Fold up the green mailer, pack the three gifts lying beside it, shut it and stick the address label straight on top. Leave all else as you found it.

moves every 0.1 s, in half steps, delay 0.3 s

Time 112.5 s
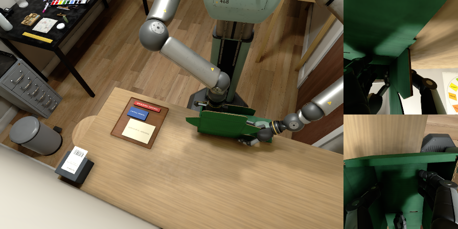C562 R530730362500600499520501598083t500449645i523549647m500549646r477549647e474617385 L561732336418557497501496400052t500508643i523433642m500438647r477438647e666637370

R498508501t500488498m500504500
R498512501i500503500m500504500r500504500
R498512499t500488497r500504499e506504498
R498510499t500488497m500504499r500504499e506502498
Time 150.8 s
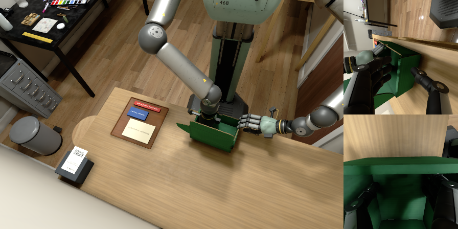C562 R522734351500600500537500593099t500442646i523560647m500559647r477557647e472620386 L564719345424557530553582479042t500531645i523472646m500471647r477471646e666636370

Rt500509500i500489500m500490500r500490500 L502524493
Ri500489500m500490500r500495500 L500520500
Rt500505500i500494500m500495500r500495500 L499518502
R501474502500502500500t500501500i500499500m500501500r500500499 L499518504499500498500i500501500
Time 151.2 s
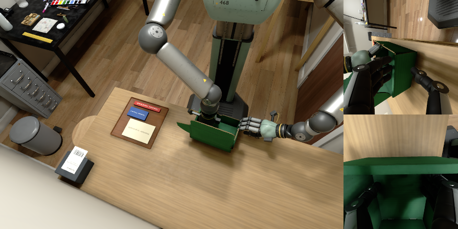C562 R522734351500600500537500593086t500449645i523553646m500552647r477550647e472620386 L565724342425557534552582476042t500531645i523472646m500471647r477471646e661638367

R504432501500504500500t500504500i500495500m500495500r500494500e493456498
R504404501500512500500t500515499i500489500m500488500r500489500e487440500 Li500505500m500505499r500504500
R501408504500522500500t500521497i500485499m500484499r500486499e484446503 Li500506500m500507499r500506500
R500430506500532500500t500496500i500502500m500502500r500503500 Li500507500r500507500
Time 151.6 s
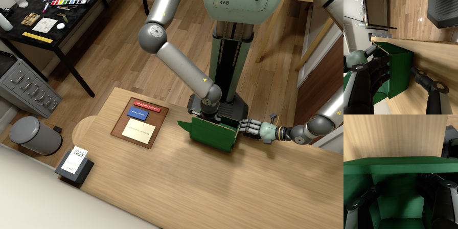C562 R523730351500600500537500593076t500453645i523546646m500547647r477545646e471616386 L565726342424556534550583476047t500531645i523467647m500467647r477467646e660639367

R497458509500538500500t500496500i500502500m500502500r500503500 Li500508500m500508500r500508500
R493476512500544500500t500490500i500507500m500507500r500508500 Li500509500m500509500r500508500
R492488515500546500500t500494500i500505500m500505500r500505500 Lr500509500
R484492517500550500500 Li500509499m500510499
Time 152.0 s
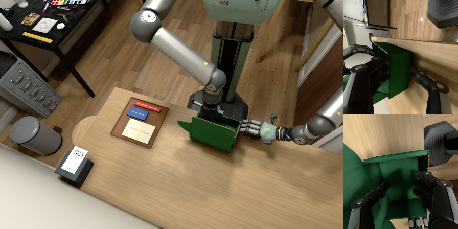C562 R523713352500600499554501584057t500463645i523538646m500538647r477537646e467608387 L565726342424556534550583476047t500531645i523467647m500467647r477467647e660640367

R477494522500552500500 Li500510499r500509499
R458496527500554500500 Lm500510499
R438498536500556500500 Li500510498m500510498r500509498
R419498544500556500500e429500543 Li500511498m500511498r500509498
